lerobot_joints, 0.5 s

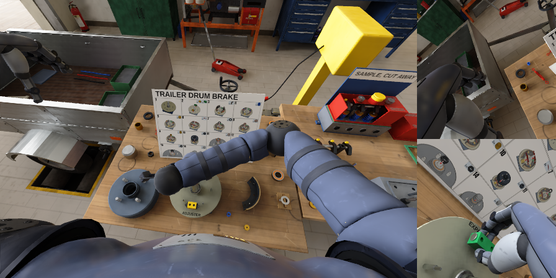R joints 66 -6 -106 106 35 -115 108, 348 65 934, -1 -30 -96, 100 -4 1, 15, tips 15 32 124, 24 62 125, 7 61 125, -10 43 56, -22 42 51. L joints 18 82 18 118 82 -93 25, 430 424 1255, 0 0 -100, -100 0 0, 96, tips 15 12 123, 21 -106 124, 4 -106 125, -13 -107 122, -28 -104 102. Torso joints 801. Base. Head 4 56. Camera 121 5 1500, 56 4 -83, 7 -100 0
{"right_j1.pos": 65.6, "right_j2.pos": -5.9, "right_j3.pos": -106.0, "right_j4.pos": 105.7, "right_j5.pos": 35.3, "right_j6.pos": -115.2, "right_j7.pos": 107.7, "right_grip.pos": 15, "right_thumb_x.pos": 15.3, "right_thumb_y.pos": 31.8, "right_thumb_z.pos": 123.9, "right_index_x.pos": 23.5, "right_index_y.pos": 61.5, "right_index_z.pos": 124.6, "right_middle_x.pos": 7.1, "right_middle_y.pos": 61.3, "right_middle_z.pos": 125.2, "right_ring_x.pos": -10.0, "right_ring_y.pos": 43.1, "right_ring_z.pos": 55.6, "right_little_x.pos": -22.1, "right_little_y.pos": 42.0, "right_little_z.pos": 50.8, "left_j1.pos": 18.4, "left_j2.pos": 81.6, "left_j3.pos": 17.5, "left_j4.pos": 117.9, "left_j5.pos": 82.4, "left_j6.pos": -92.6, "left_j7.pos": 25.1, "left_grip.pos": 100, "left_thumb_x.pos": 15.0, "left_thumb_y.pos": 12.0, "left_thumb_z.pos": 123.1, "left_index_x.pos": 21.1, "left_index_y.pos": -105.7, "left_index_z.pos": 124.2, "left_middle_x.pos": 4.0, "left_middle_y.pos": -106.2, "left_middle_z.pos": 125.3, "left_ring_x.pos": -12.6, "left_ring_y.pos": -106.9, "left_ring_z.pos": 121.5, "left_little_x.pos": -28.2, "left_little_y.pos": -104.4, "left_little_z.pos": 102.2, "t1.pos": 800.9, "forward.pos": 0.0, "left.pos": 0.0, "turn_left.pos": 0.0, "pan.pos": 4.1, "tilt.pos": 56.1}

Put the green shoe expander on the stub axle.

{"right_j1.pos": 64.6, "right_j2.pos": -5.8, "right_j3.pos": -105.9, "right_j4.pos": 105.1, "right_j5.pos": 34.1, "right_j6.pos": -115.1, "right_j7.pos": 107.1, "right_grip.pos": 1, "right_thumb_x.pos": 14.3, "right_thumb_y.pos": 31.8, "right_thumb_z.pos": 123.9, "right_index_x.pos": 23.5, "right_index_y.pos": 60.5, "right_index_z.pos": 124.6, "right_middle_x.pos": 7.1, "right_middle_y.pos": 60.3, "right_middle_z.pos": 125.2, "right_ring_x.pos": -10.2, "right_ring_y.pos": 43.3, "right_ring_z.pos": 55.5, "right_little_x.pos": -21.5, "right_little_y.pos": 41.6, "right_little_z.pos": 50.8, "left_j1.pos": 18.4, "left_j2.pos": 81.6, "left_j3.pos": 17.5, "left_j4.pos": 117.9, "left_j5.pos": 82.4, "left_j6.pos": -92.6, "left_j7.pos": 25.1, "left_grip.pos": 100, "left_thumb_x.pos": 15.0, "left_thumb_y.pos": 12.0, "left_thumb_z.pos": 123.1, "left_index_x.pos": 21.1, "left_index_y.pos": -105.6, "left_index_z.pos": 124.2, "left_middle_x.pos": 4.0, "left_middle_y.pos": -106.2, "left_middle_z.pos": 125.3, "left_ring_x.pos": -12.6, "left_ring_y.pos": -106.9, "left_ring_z.pos": 121.5, "left_little_x.pos": -28.2, "left_little_y.pos": -104.4, "left_little_z.pos": 102.2, "t1.pos": 800.7, "forward.pos": -0.1, "left.pos": 0.0, "turn_left.pos": 0.0, "pan.pos": 4.1, "tilt.pos": 56.1}
